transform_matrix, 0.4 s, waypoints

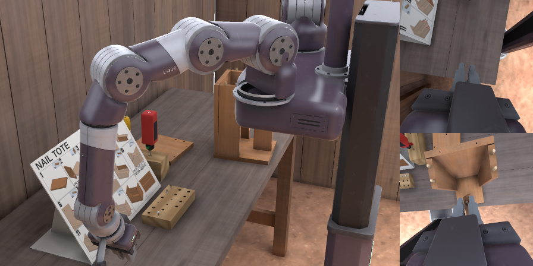R 235 -472 1060, 43 3 -90, 7 -100 0, 14. L 314 369 889, 1 -52 -85, -100 0 -1, 13. Base. Camera -205 1259 1663, 33 -85 -42, -93 -36 0
right matrix: 0.902 0.071 0.426 0.235 0.064 -0.997 0.033 -0.472 0.427 -0.002 -0.904 1.060; gripper: 0.014
left matrix: -0.007 -1.000 0.012 0.314 -0.855 0.000 -0.519 0.369 0.519 -0.014 -0.855 0.889; gripper: 0.013
base: 0.000 0.000 0.000

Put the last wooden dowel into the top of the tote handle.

right matrix: 0.905 0.072 0.420 0.232 0.069 -0.997 0.023 -0.471 0.421 0.008 -0.907 1.079
left matrix: -0.010 -1.000 0.003 0.314 -0.859 0.007 -0.512 0.369 0.512 -0.008 -0.859 0.889
